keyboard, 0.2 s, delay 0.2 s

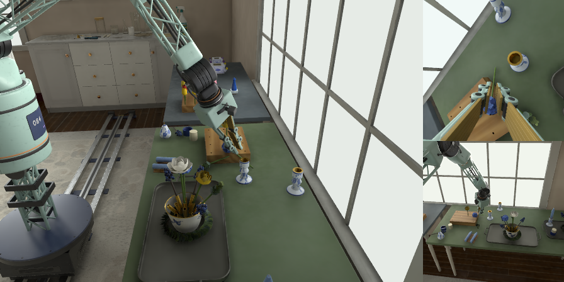R 75 595 1044, 36 90 24, -67 43 -60, 13. Base. Camera 689, -1 48 88, 100 3 0

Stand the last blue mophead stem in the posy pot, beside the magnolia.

> d4 f10 w3
